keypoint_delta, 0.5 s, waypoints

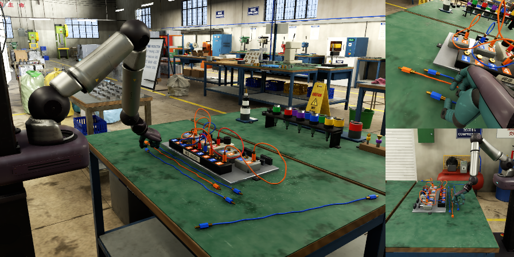R -199 482 1377, -19 91 36, 88 0 47, 9, tips 17 30 107, 18 64 108, 7 43 74, -10 40 66, -21 39 60. Base. Camera 510, 0 27 96, 100 0 0

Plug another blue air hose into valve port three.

R494532512497501495504501500t500499500i500500500m500500500r500500500l500500500 B500500500
